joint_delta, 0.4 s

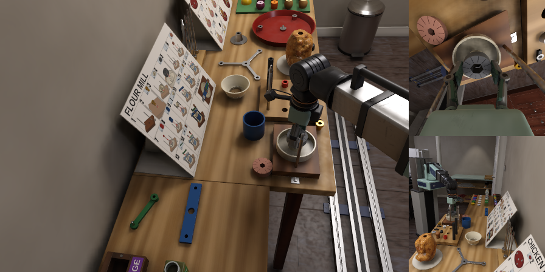R joints 22 83 78 57 0 -83 -32, 597 -225 81, 0 0 -100, 17 -99 0, 57. Torso joints 695. Camera 377 333 779, 48 -44 -76, -76 -64 -11

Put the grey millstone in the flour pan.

R500489501501500511500492
